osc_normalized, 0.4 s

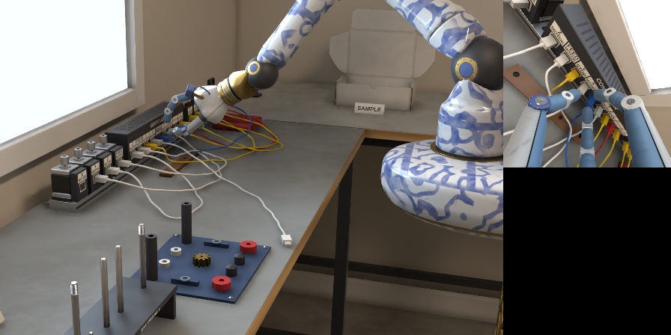R 723 -71 90, 83 -1 -56, 25 -89 39, 25, tips 0 -21 146, 17 10 146, -18 11 146. Base. Camera 111 1491 527, 25 -92 -31, -96 -27 2

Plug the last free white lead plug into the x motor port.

[-0.032, 0.000, 0.038, -0.042, 0.023, 0.027, 0.64, 0.000, 0.000, 0.000, 0.000, 0.000, 0.000, 0.000, 0.000, 0.000, 0.000, 0.000, 0.000]
